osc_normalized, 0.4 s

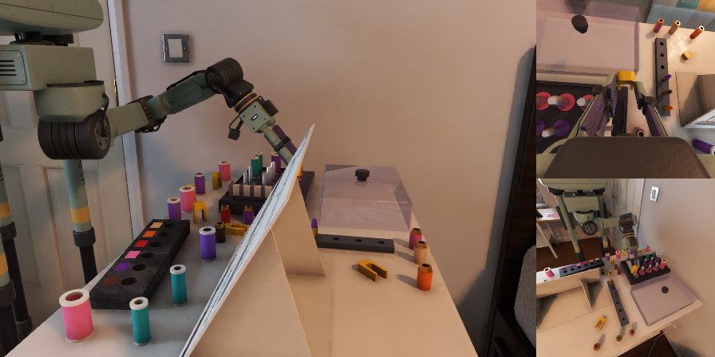R 655 178 155, 65 -6 -76, 3 -99 11, 28. Base. Camera 775 -753 377, -17 94 -28, 98 18 -1

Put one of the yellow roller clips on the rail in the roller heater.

[-0.116, 0.147, -0.051, 0.148, -0.123, -0.047, 0.69, 0.000, 0.000, 0.000]
